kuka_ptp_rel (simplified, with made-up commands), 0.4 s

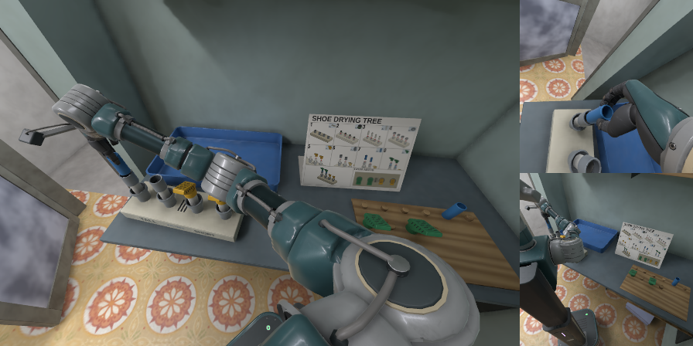R joints 69 1 -42 64 26 -84 28, 714 59 1083, 0 0 -100, 98 18 0, 24, tips 15 26 124, 24 64 125, 6 66 125, -10 42 56, -22 41 51. Torso joints 756. Base. Head -37 48. Camera 118 -49 1476, 53 -40 -75, -60 -80 0

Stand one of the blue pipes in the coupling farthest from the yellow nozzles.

PTP_REL {A1 -0.90, A2 0.05, A3 -0.22, A4 -0.12, A5 -0.41, A6 0.93, A7 0.06}
GRIP(9.6)
